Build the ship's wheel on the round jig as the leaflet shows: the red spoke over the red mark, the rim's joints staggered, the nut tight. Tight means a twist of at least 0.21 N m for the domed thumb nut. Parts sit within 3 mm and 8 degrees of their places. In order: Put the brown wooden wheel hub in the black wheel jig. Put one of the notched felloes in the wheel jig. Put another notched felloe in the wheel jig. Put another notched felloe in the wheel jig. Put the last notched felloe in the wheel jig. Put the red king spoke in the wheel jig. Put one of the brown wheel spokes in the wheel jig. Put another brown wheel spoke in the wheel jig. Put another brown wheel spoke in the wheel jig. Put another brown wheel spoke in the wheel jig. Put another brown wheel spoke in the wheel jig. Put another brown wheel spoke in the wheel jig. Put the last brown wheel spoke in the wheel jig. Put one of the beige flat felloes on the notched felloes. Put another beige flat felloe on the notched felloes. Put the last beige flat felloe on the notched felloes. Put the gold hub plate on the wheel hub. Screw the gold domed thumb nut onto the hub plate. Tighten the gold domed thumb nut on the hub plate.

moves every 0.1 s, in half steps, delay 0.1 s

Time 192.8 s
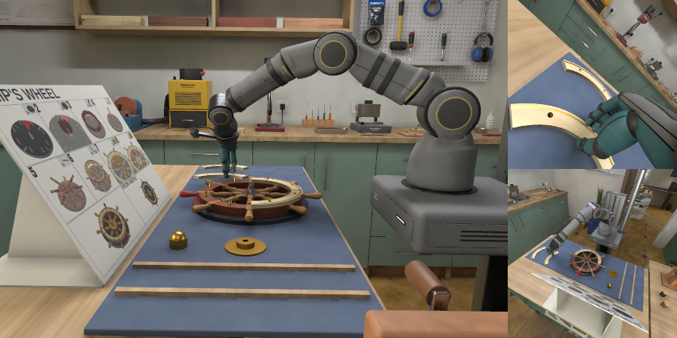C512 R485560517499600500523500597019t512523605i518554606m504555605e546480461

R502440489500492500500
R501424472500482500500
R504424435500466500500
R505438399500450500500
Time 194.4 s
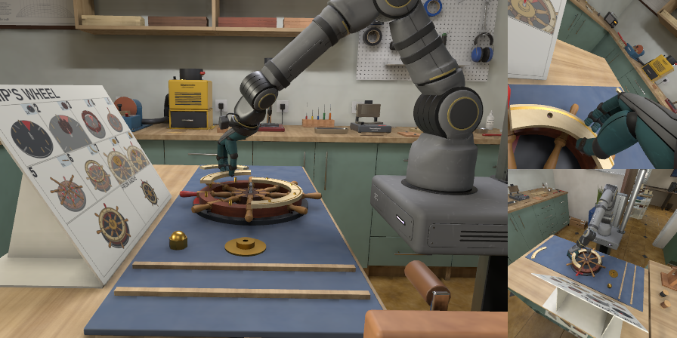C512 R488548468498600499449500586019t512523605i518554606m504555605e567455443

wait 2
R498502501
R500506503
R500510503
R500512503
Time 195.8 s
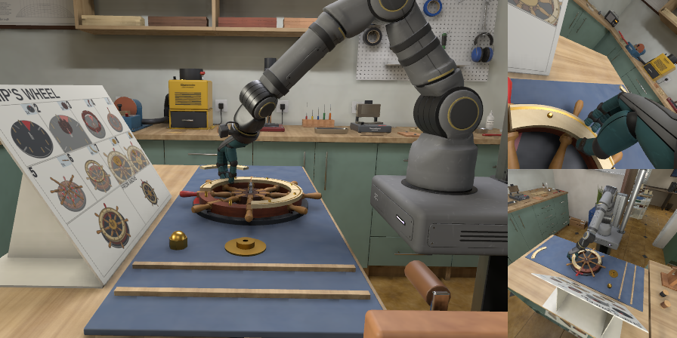C512 R487553469498600499449500586019t512523605i518554606m504555605e565457442

hold
Rt501511497i499493498m500497499
Rt500504499i500497499m500499499
Rt500499500i500501500m500501500
Rt500499500i500501500m500501500
Rt500498500i500502500m500502500
Rt500498500i500502500m500503500
Rt500495500i500507500m500506500
Rt500495500i500507500
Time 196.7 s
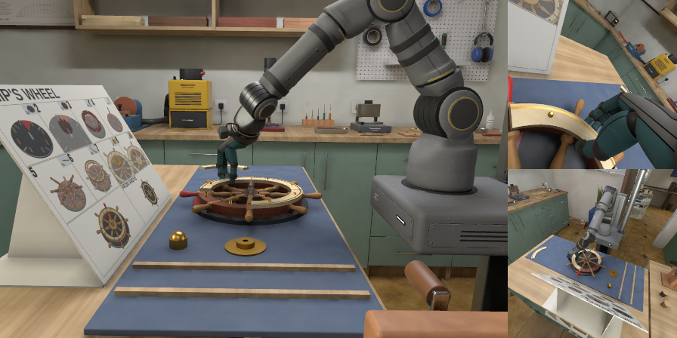C512 R487553469498600499449500586025t512520605i518557606m503558605e565457442

Rm500504500
hold
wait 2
R500496500
R500482500t501500500
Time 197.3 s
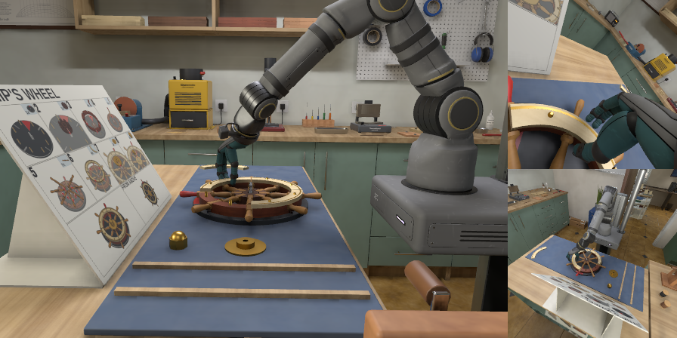C512 R487553469498600499449500586035t512516605i518563606m503563605e565457442

R499464506500502500500
R500452530500506500500
R498450561500512500500
R496464602502522499500
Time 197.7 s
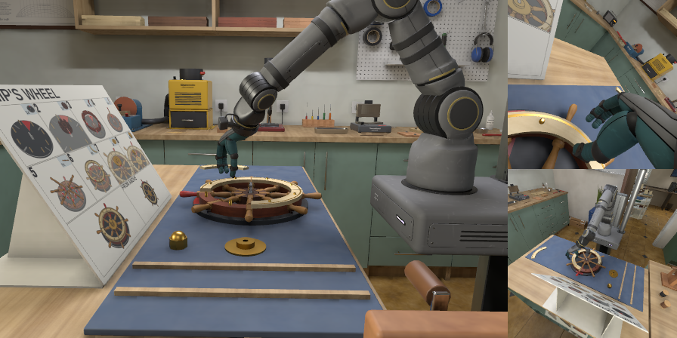C512 R487546472498600499451500587035t513516605i518563606m503563605e567455444

R496478632500530500500e482514543
R496490650500538500500
R496496657500542500500
R496498657502546499500
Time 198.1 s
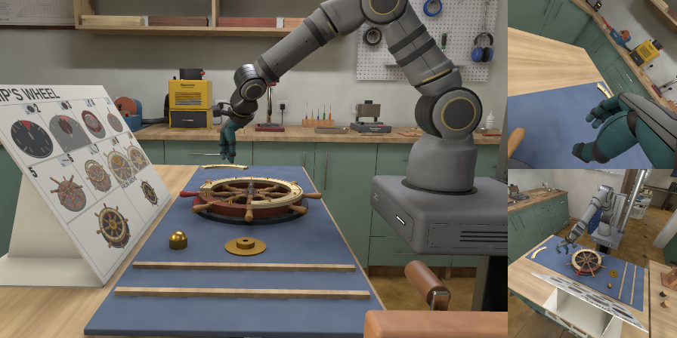C512 R487543492499600499467500594035t513516605i518563606m503563605e565457449

R495498658502548499500
R495500658502548499500
R496502657500548500500
R496510657500544500500
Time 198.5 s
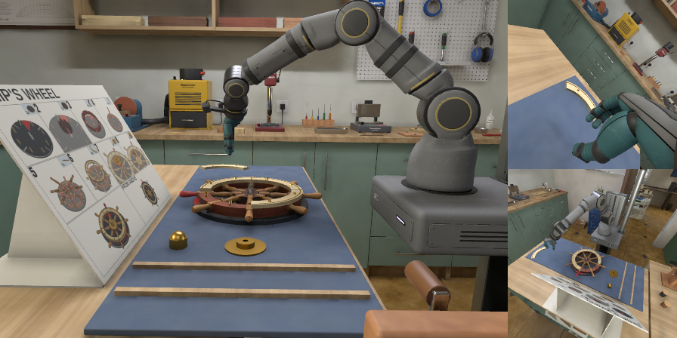C512 R486543519500600500494500600035t513516605i518563606m503563605e557465459

R496520650500540500500
R497540624501532502500
R497556594503524500500
R499560556503516500500
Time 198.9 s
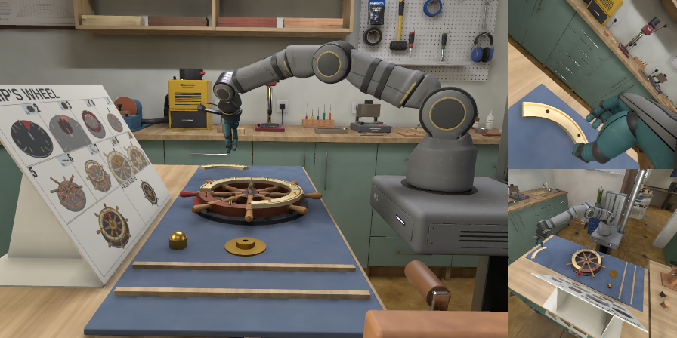C512 R485549545500600499519501598035t513516605i518563606m503563605e548490475

R499552526
R499532508501504502500
hold
hold
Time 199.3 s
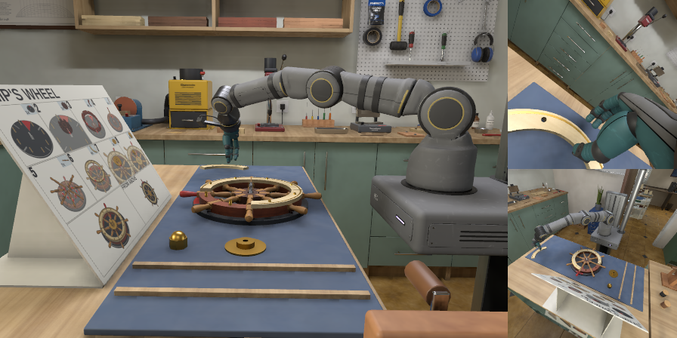C512 R485556548500600500522500597035t513516605i518563606m503563605e547498478

hold
R499508498
R499518498
R499526498
R500526500
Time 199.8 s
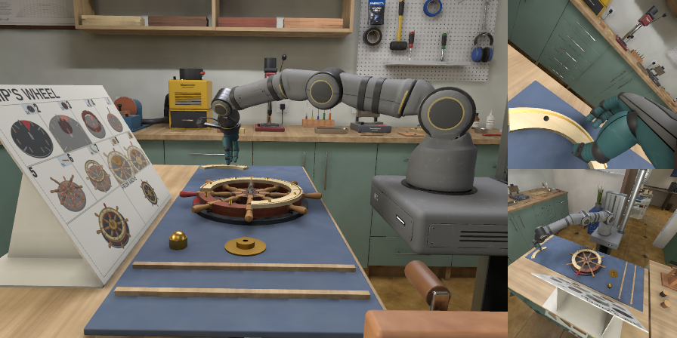C512 R485558548500600500523500597035t513516605i518563606m503563605e547499478

hold
R500508500
hold
Ri499500500
Ri499500499
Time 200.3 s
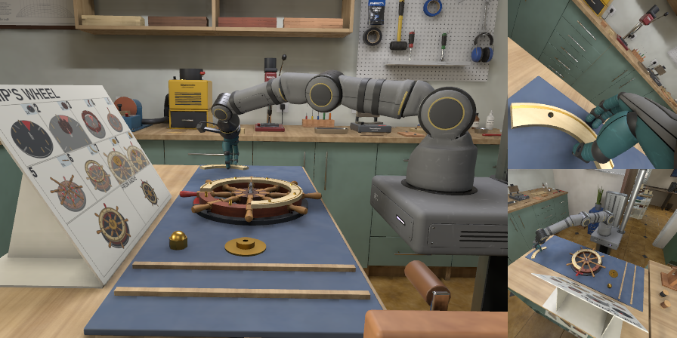C512 R485560548500600500522500597035t513516605i517563605m503563605e546501478

hold
Rt500506500i500494500m500495500
Ri500496500
Ri500496500m500495500
Rt500506500i500495500m500495500
Rt500507499m500495500
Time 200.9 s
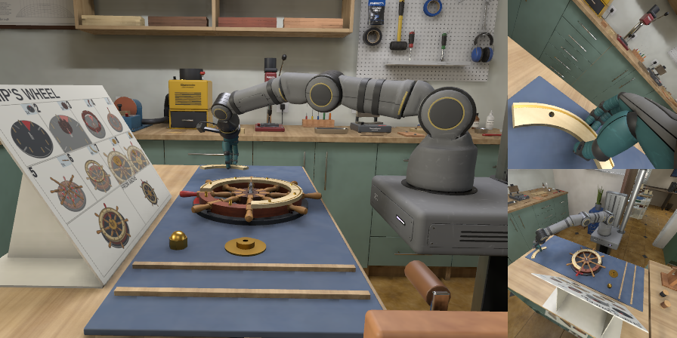C512 R485560548500600500522500597028t513518605i518559605m503558605e546501478

R501502502t500507499i500495500m500495500
Rt500507499i500495500m500495500
Rt500502500i500495500m500500499
Rt500506499i500498499m500499499
Rt501511497i500496498m500497499
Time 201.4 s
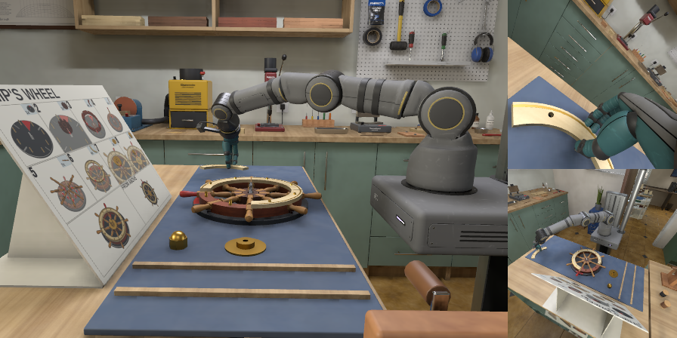C512 R485560548500600500522500597021t513520605i518553606m503554605e546501478

Rt501515496i500494498m500496499
Ri500493498
Ri499492497m500495498
hold
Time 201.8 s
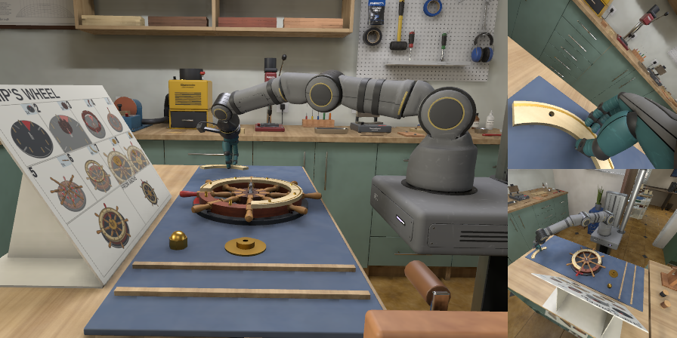C512 R485560548500600500522500597019t513522605i518553605m503554605e546501478

hold
R500484500
R499462498500498500500
R498434487500490500500
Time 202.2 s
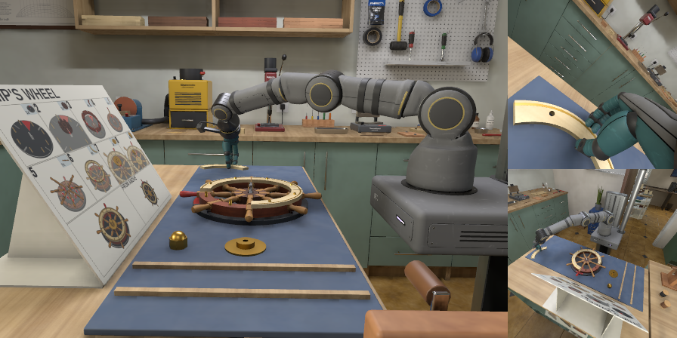C512 R485560548500600500523500597019t513522605i517553605m503553605e546501478

R498420467500476500500
R498424430500460500500e530358450
R498440397500444500500e545352437
R496464374500434500500e553368434
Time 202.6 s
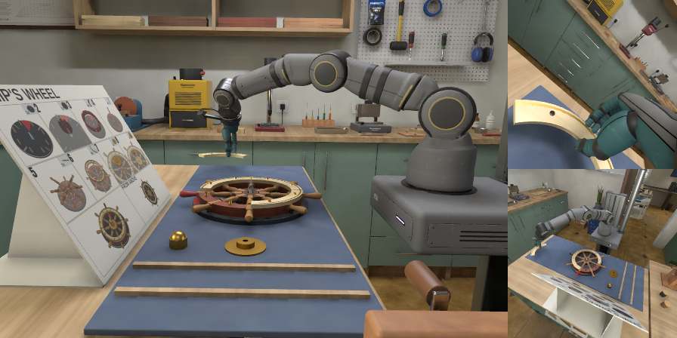C512 R484547541499600500508500600019t513522605i517553605m503553605e551479471

R495482369500430500500e555396440
R497494375499428498500
R498500382499428498500
R497500388499428498500
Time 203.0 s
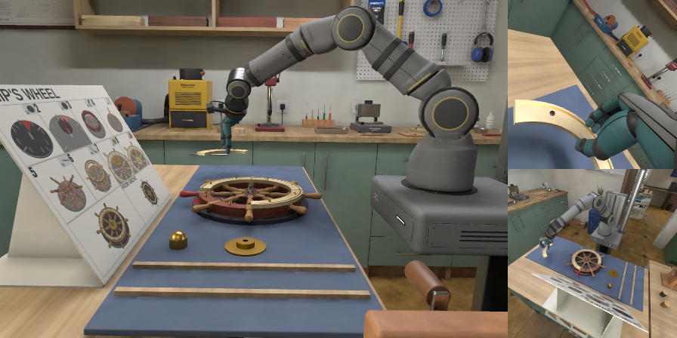C512 R484544522499600501472499596019t513522605i517553605m503553605e558466463

R497500391500428500500
R496500394500428500500
R496500396500426500500
R495500399499428498500
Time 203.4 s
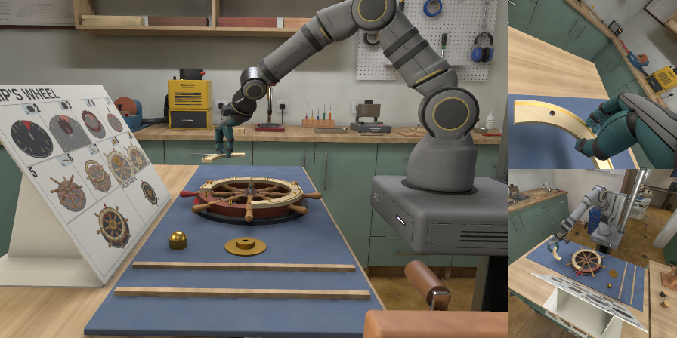C512 R483544501499600501431499572019t513522605i517553605m503553605e567457459

R495500399499428498500
R495500399497428500500
R495502399498426501500t500514496i500493498
R496502396498426501500
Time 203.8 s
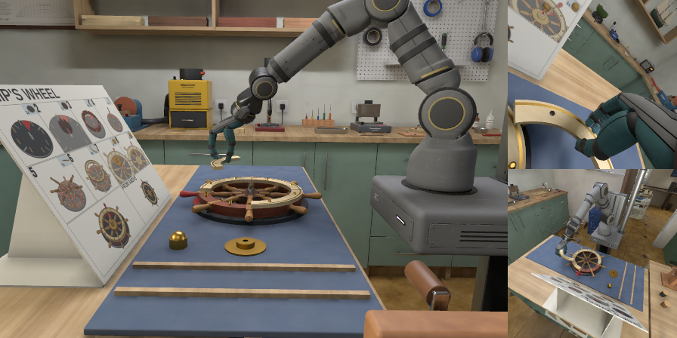C512 R482544486499600501409499541019t513522605i517553605m503553605e572455461

R494502395497426500500
R493500389497428500500
R493498383497428500500e500532567
R492498374497428500500
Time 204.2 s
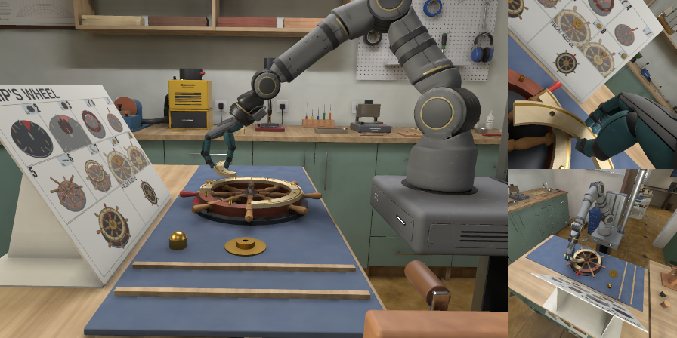C512 R482544465499600500400499494019t512522604i517554605m503554605e575457472

R493500369497428500500
R492502374497438500500
R494508388497450500500
R495516416497466500500
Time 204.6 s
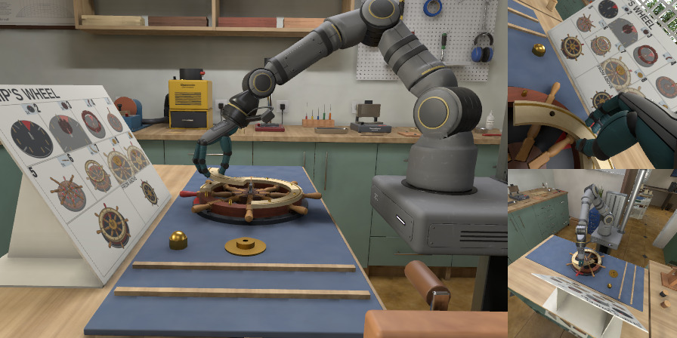C512 R481545446499600500409499459019t512522604i517554605m503554605e571462477

R497524445497478500500
R498520474
hold
hold
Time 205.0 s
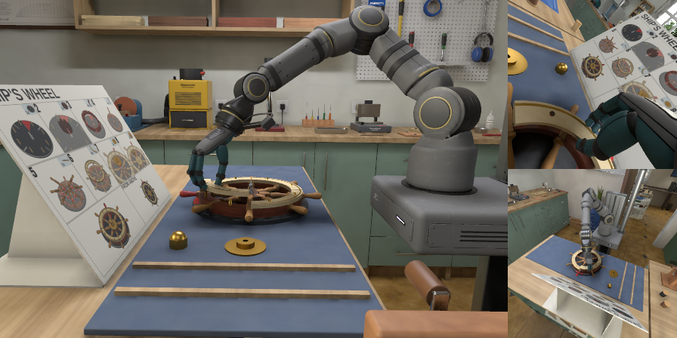C512 R480548434500600499417499445019t512522604i517554605m503554605e566467478

R500500500
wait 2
R500502500501500502500
R500504500
R500508500503498500500
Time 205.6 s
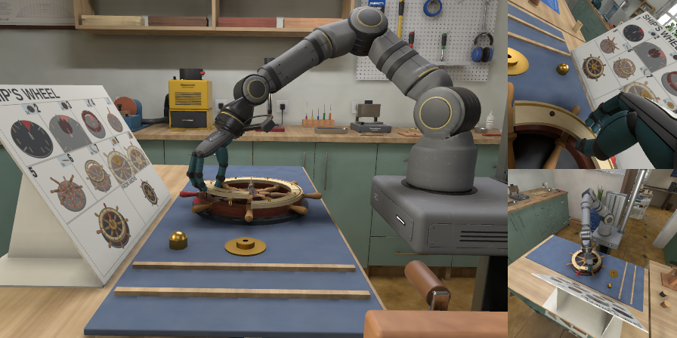C512 R480548434499600499417499444019t512522604i517554605m503554605e566467478

R500510500
R500512500
R500510500
R500510500
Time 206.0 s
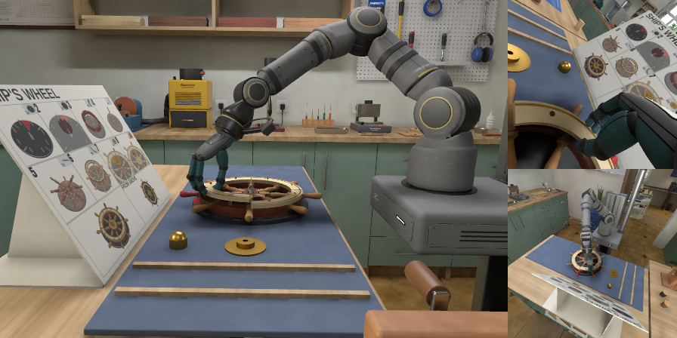C512 R480550434499600500417499444019t512522604i517554605m503554605e565467478

R500510500
R500512500
R500510500
R498508501
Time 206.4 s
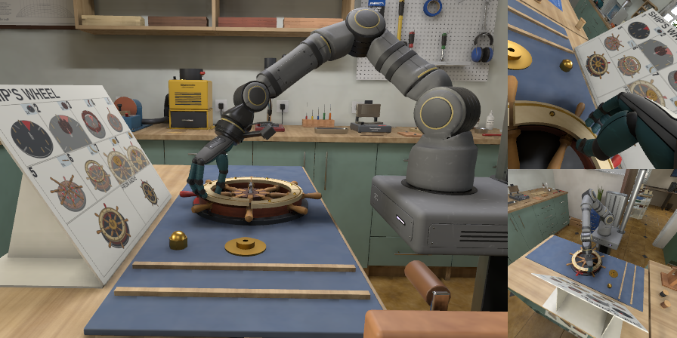C512 R480552433499600500417499444019t512522604i517554605m503554605e564468477

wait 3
Rt500507498i500496499m500497499
R501502502t500501500i500499500m500499500
Rt500499500i500501500m500501500
Rt500499500i500502500m500502500
Rt500498500i500502500m500502500
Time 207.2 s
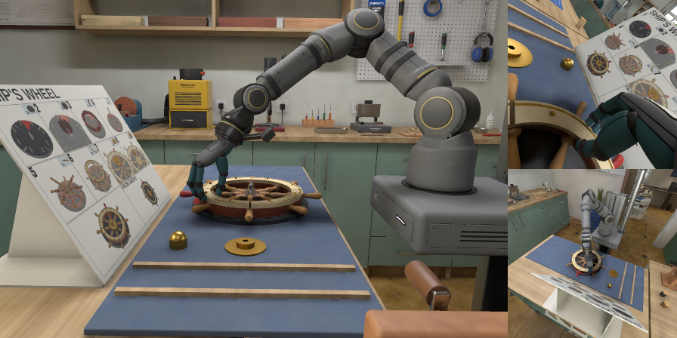C512 R480553434499600500417499444021t512520605i517555605m503555605e564468477

Rt500498500i500503500m500503500
Rt500493500i500508500m500509500
Rt500492500i500510500m500510500
hold
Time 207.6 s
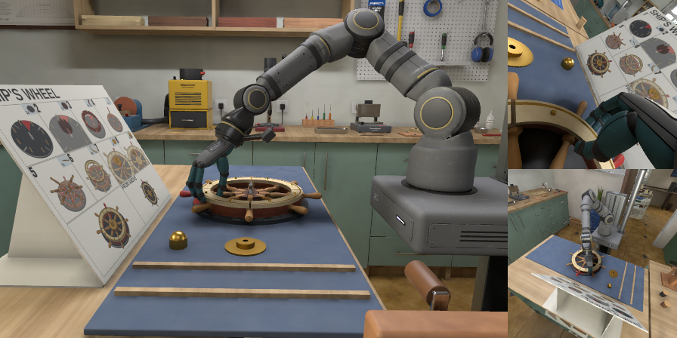C512 R480553434499600500417499444028t512518605i517559605m503559605e564468478

hold
Rt501499500
hold
R500492500
R500476500
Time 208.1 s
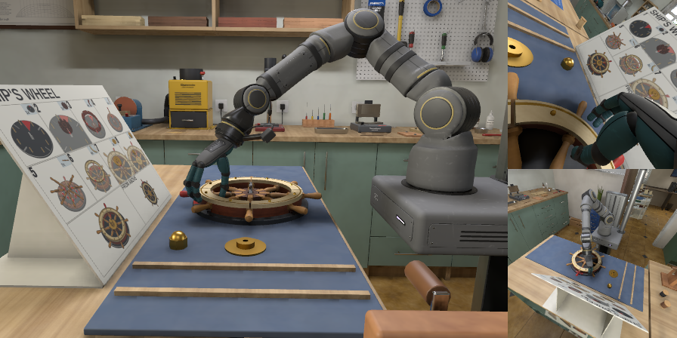C512 R480553434499600500417499444042t513512605i517566605m503566605e564468477

R503462490
R511452472501502502500
R524454445
R539466412500504500500
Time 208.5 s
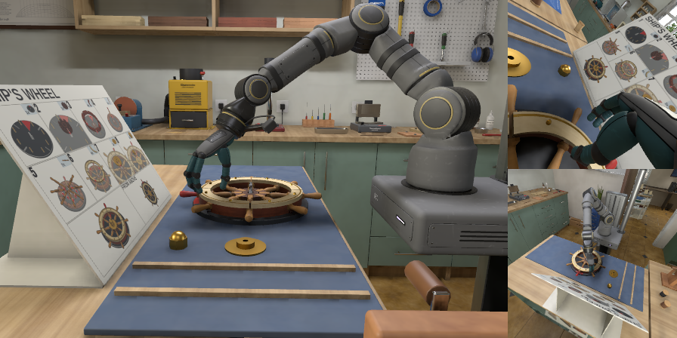C512 R482546430499600500417499444042t513512605i517566605m503566605e567464474

R548480390499506498500
R556492377499508498500
R556502374500508500500
R556514377500508500500
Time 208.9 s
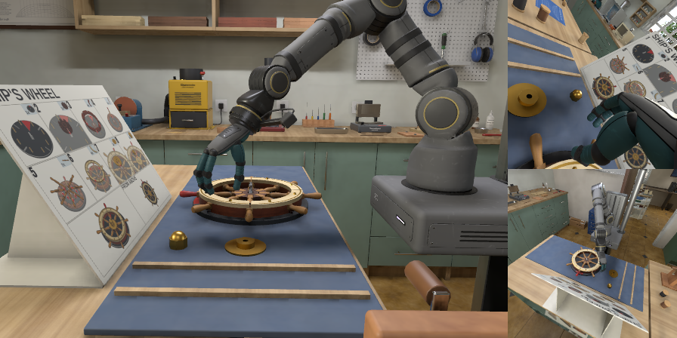C512 R491544410499600500415500448042t513512605i517566605m503566605e570455459

R550528389500508500500
R539542412
R528550437500504500500
R517550465
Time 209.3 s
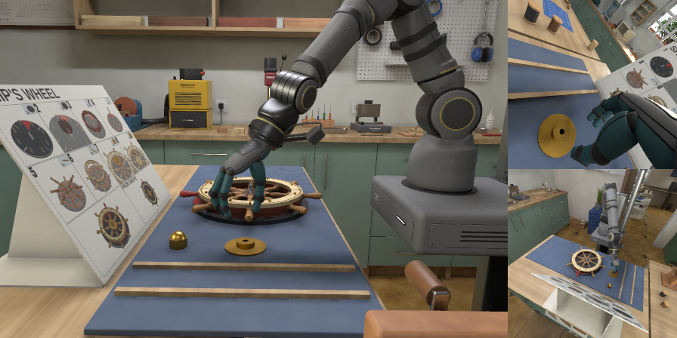C512 R498550394500600500413500451042t513512605i517566605m503566605e570453442

R507540485
hold
hold
hold
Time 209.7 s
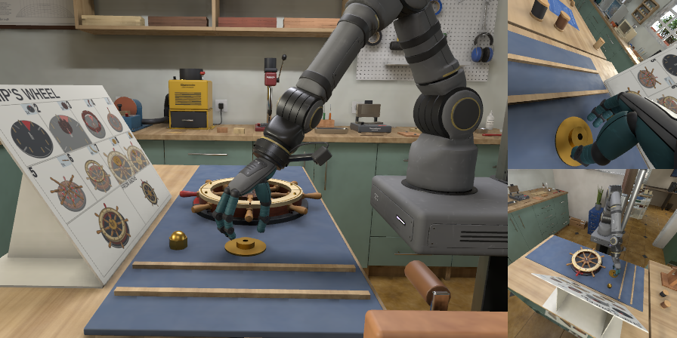C512 R499555392500600500413500451042t513512605i517566605m503566605e569455436

hold
R500508503
R500518503
R501524502
R500524503
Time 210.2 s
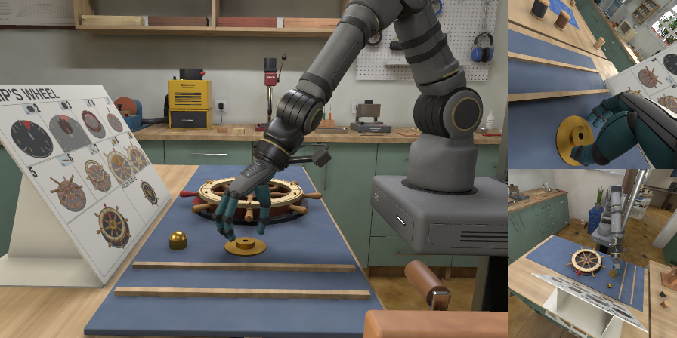C512 R499557392500600501413500452042t513512605i517566605m503566605e569455434

R500516503
hold
hold
Rm501501500
